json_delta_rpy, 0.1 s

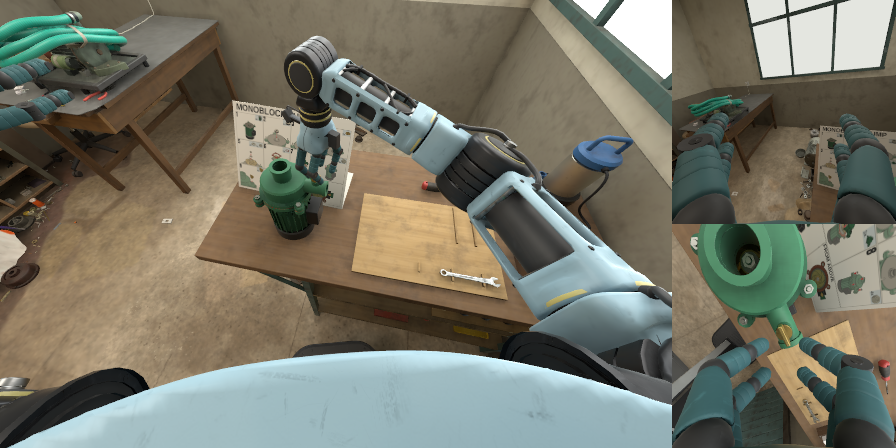R 522 3 287, 0 0 -100, 75 -66 0, 30, tips 18 -23 131, 19 23 131, -19 23 131, -19 -23 131. L 477 426 527, 100 4 -7, 3 -99 -14, 112, tips 19 66 131, 19 -66 131, -19 -66 131, -19 66 131. Base. Camera 123 -3 675, 53 -4 -84, -8 -100 0

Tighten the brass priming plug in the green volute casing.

{"right": {"position": {"x": 0.2, "y": 0.3, "z": 1.5}, "grip": 0.26}}
